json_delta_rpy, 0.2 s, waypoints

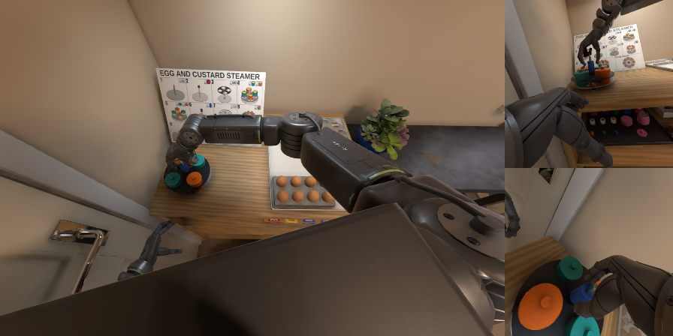R 494 153 90, 0 0 -100, 22 97 0, 37, tips 13 14 105, 20 64 105, 5 65 105, -9 34 54, -19 33 49. L 265 218 8, 27 -57 -78, -96 -9 -27, 81, tips 13 10 103, 18 -89 104, 3 -90 105, -11 -90 102, -24 -88 86. Base. Head -15 60. Camera 116 -16 631, 48 -13 -87, -26 -97 0

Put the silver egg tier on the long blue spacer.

{"right": {"grip": 0.47, "thumb": {"thumb_x": -0.4, "thumb_y": 0.6, "thumb_z": 0.0}, "index": {"index_x": 0.1, "index_y": 0.1, "index_z": 0.0}, "middle": {"middle_x": 0.0, "middle_y": 0.2, "middle_z": 0.0}, "ring": {"ring_x": 0.0, "ring_y": 0.0, "ring_z": 2.0}, "little": {"little_x": 0.5, "little_y": 0.1, "little_z": 1.0}}, "left": {"position": {"x": 0.0, "y": 0.2, "z": 0.0}}, "base": {"forward": -0.2, "left": 0.1, "turn_left": 0.0}}
